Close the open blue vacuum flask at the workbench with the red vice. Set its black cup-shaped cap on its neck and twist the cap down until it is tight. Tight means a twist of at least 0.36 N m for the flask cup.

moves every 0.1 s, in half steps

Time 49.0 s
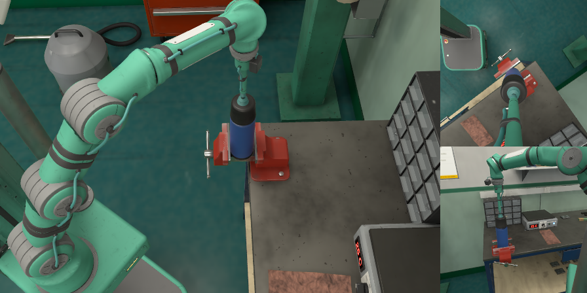C558 R508743439501600501552499585000e434666378

R502538500498580502500
R502538500500580502500e504498504
R502538500500580502500
R502538500500580502500
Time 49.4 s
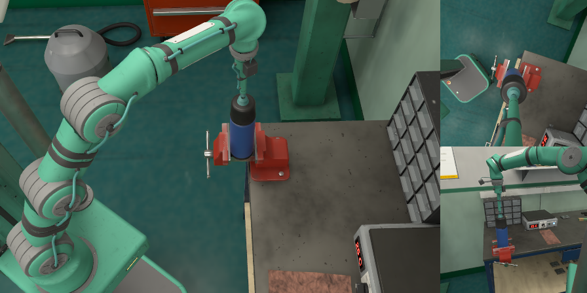C558 R508744440502600500592498540000e434666378

R502536500500580502500
R502536500500580502500
R502536500500582502500
R502536500500584502500
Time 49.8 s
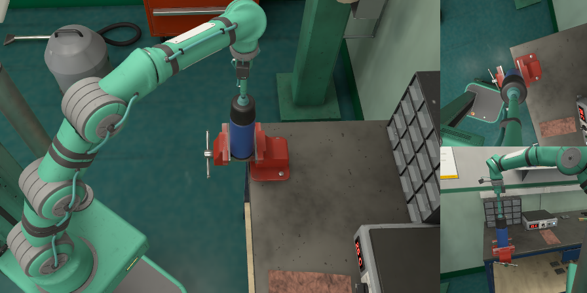C558 R509744440501600500598499480000e434666378

R502536500500584502500
R502536500500582502500
R502536500500582502500
R502534500498574502500
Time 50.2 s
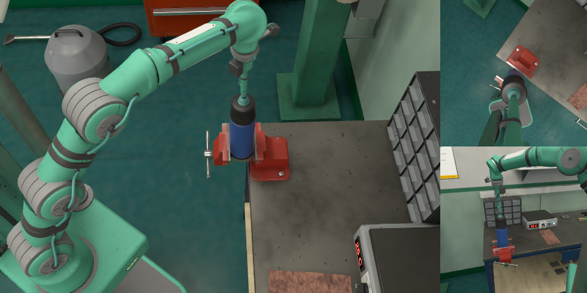C558 R509745440501600501568499427000e435667378

R502534500498562504530
R502528500500538502500
R500520498500514502500
R500508498
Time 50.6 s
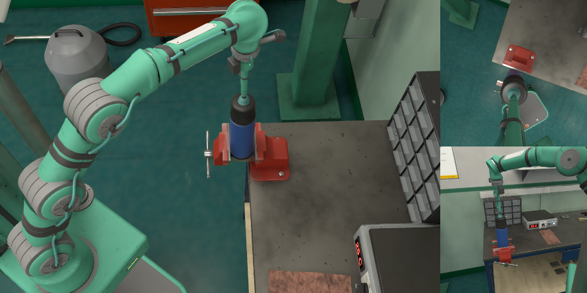C558 R509745440501600500550500413040e435667378

R500494496
R498476496
R498464496
R498474496500474500500
